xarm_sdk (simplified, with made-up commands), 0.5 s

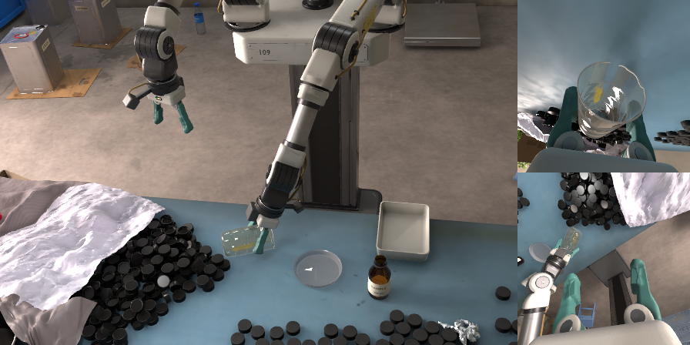R 509 -248 1037, 0 0 -100, -34 -94 0, 72. L 553 -78 737, 16 -39 -91, 92 39 0, 68. Camera 1484 242 1730, -74 -23 -63, -22 97 -10
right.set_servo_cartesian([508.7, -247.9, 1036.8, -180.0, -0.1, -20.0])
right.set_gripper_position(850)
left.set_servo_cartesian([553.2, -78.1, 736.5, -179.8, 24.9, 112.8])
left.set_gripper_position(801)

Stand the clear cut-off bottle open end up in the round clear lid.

right.set_servo_cartesian([508.7, -248.0, 1036.7, -180.0, -0.2, -20.0])
left.set_servo_cartesian([565.0, -48.3, 779.7, -189.4, 10.5, 99.0])
left.set_gripper_position(781)
